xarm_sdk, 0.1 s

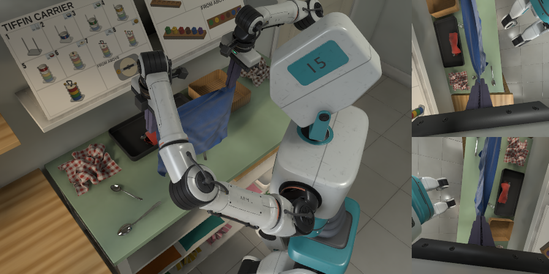R 378 -119 1181, 19 -8 -98, 90 -39 20, 2. L 507 172 1183, 19 -8 -98, -90 39 -21, 2. Base. Camera 51 764 1942, 29 -61 -74, -90 -43 0
right.set_servo_cartesian([378.0, -118.5, 1180.9, 168.2, -0.1, 66.3])
right.set_gripper_position(12)
left.set_servo_cartesian([506.7, 172.0, 1182.8, -168.0, 0.0, -113.7])
left.set_gripper_position(12)
base.move(0.0, 0.0, 0.0)

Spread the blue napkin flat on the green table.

right.set_servo_cartesian([359.5, -113.8, 1174.3, 169.7, 0.3, 66.4])
right.set_gripper_position(0)
left.set_servo_cartesian([488.0, 177.0, 1175.7, -169.8, 0.2, -113.7])
left.set_gripper_position(19)
base.move(-0.1, 0.0, 0.0)
